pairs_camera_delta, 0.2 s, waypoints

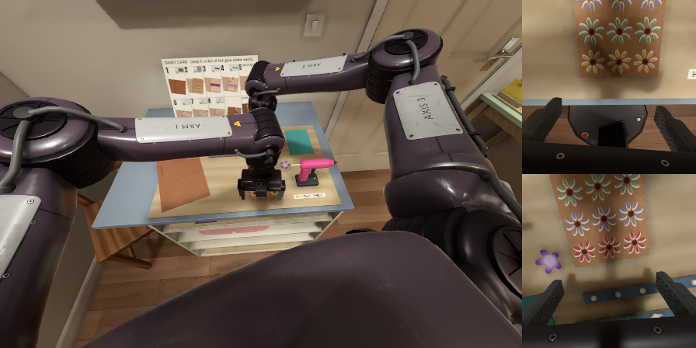R 8 -93 691, 0 57 82, -100 -1 1, 110. L 2 73 576, 0 57 82, 100 2 -2, 110. Base. Head -23 55. Camera 599, 0 -57 -82

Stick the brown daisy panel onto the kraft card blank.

R: position x=-3 y=+0 z=+0 rotation rx=+0.0 ry=+0.1 rz=-0.1 | L: position x=-3 y=+0 z=+0 rotation rx=+0.0 ry=+0.1 rz=-0.1 | base forward=+15 left=+45 turn_left=-5.3
